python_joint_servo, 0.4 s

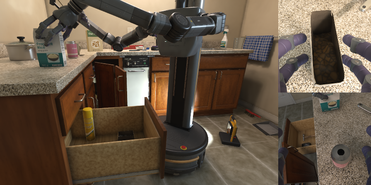R joints -10 64 54 88 -71 99 -130, 504 -548 706, 59 57 -57, 62 -77 -14, 151, tips 22 -87 176, 22 87 176, -22 87 176, -22 -87 176. L joints 79 -14 -45 40 -125 63 -104, 787 -332 614, 42 -60 -68, -82 -57 0, 65, tips 22 42 175, 22 -43 176, -22 -42 175, -22 42 176. Torso joints 520. Camera 1150 447 610, -77 -55 -33, -58 81 0
right.servo_j([-0.179, 1.123, 0.951, 1.540, -1.246, 1.725, -2.273])
right.gripper.move(0.151)
right.move_thumb(0.022, -0.087, 0.176)
right.move_index(0.022, 0.087, 0.176)
right.move_middle(-0.022, 0.087, 0.176)
right.move_ring(-0.022, -0.087, 0.176)
left.servo_j([1.381, -0.243, -0.781, 0.705, -2.175, 1.107, -1.818])
left.gripper.move(0.065)
left.move_thumb(0.022, 0.042, 0.175)
left.move_index(0.022, -0.043, 0.176)
left.move_middle(-0.022, -0.042, 0.175)
left.move_ring(-0.022, 0.042, 0.176)
torso.move(0.520)

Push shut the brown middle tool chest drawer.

right.servo_j([-0.179, 1.122, 0.952, 1.543, -1.246, 1.725, -2.271])
left.servo_j([1.328, -0.123, -0.809, 0.949, -2.169, 1.191, -1.720])
left.move_thumb(0.022, 0.043, 0.176)
left.move_middle(-0.022, -0.043, 0.175)
left.move_ring(-0.022, 0.043, 0.176)
